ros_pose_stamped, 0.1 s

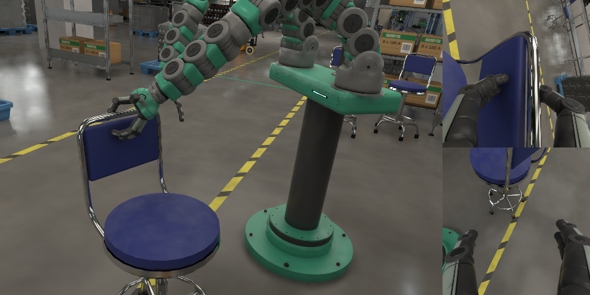R 695 -69 686, 25 53 -81, 96 -27 11, 126, tips 0 -75 146, 12 74 147, -12 74 147. L 893 220 753, 75 -19 -64, 38 -67 64, 42, tips 0 32 144, 12 -20 146, -12 -33 146. Camera 956 1223 1122, -34 -85 -39, -94 33 9
right_pose: {position: {x: 0.6947, y: -0.0685, z: 0.6855}, orientation: {x: -0.748, y: -0.587, z: -0.276, w: 0.140}}
right_gripper: {position: 0.1261}
right_thumb: {thumb_x: 0.0000, thumb_y: -0.0749, thumb_z: 0.1456}
right_index: {index_x: 0.0115, index_y: 0.0736, index_z: 0.1467}
right_middle: {middle_x: -0.0115, middle_y: 0.0736, middle_z: 0.1467}
left_pose: {position: {x: 0.8932, y: 0.2200, z: 0.7532}, orientation: {x: 0.844, y: 0.327, z: 0.348, w: 0.244}}
left_gripper: {position: 0.0415}
left_thumb: {thumb_x: 0.0000, thumb_y: 0.0320, thumb_z: 0.1445}
left_index: {index_x: 0.0115, index_y: -0.0204, index_z: 0.1462}
left_middle: {middle_x: -0.0115, middle_y: -0.0329, middle_z: 0.1464}

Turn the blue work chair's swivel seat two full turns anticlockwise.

right_pose: {position: {x: 0.6947, y: -0.0684, z: 0.6854}, orientation: {x: -0.748, y: -0.587, z: -0.276, w: 0.140}}
left_pose: {position: {x: 0.9229, y: 0.2484, z: 0.7513}, orientation: {x: 0.799, y: 0.419, z: 0.373, w: 0.216}}
left_gripper: {position: 0.0267}
left_thumb: {thumb_x: 0.0000, thumb_y: 0.0194, thumb_z: 0.1419}
left_index: {index_x: 0.0115, index_y: -0.0108, index_z: 0.1433}
left_middle: {middle_x: -0.0115, middle_y: -0.0235, middle_z: 0.1450}
